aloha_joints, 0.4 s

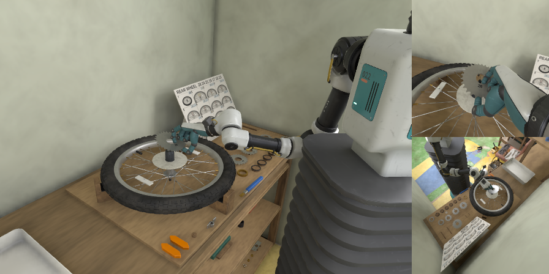R joints -4 14 108 -19 -51 66, 490 -347 961, 52 8 -85, 63 -71 32, 23, tips 16 21 107, 16 73 108, 6 45 63, -10 43 56, -22 42 51. Torso joints 444. Base. Camera 484 584 1477, -9 -89 -45, -100 8 4
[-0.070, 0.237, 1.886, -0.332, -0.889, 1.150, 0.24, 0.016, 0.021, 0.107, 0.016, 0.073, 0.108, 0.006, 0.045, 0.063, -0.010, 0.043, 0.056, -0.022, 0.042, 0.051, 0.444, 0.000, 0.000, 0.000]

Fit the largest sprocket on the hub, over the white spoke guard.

[-0.083, 0.209, 1.813, -0.423, -0.801, 1.210, 0.09, 0.016, 0.027, 0.105, 0.017, 0.066, 0.106, 0.006, 0.045, 0.064, -0.010, 0.042, 0.057, -0.022, 0.042, 0.051, 0.444, 0.000, 0.000, 0.000]
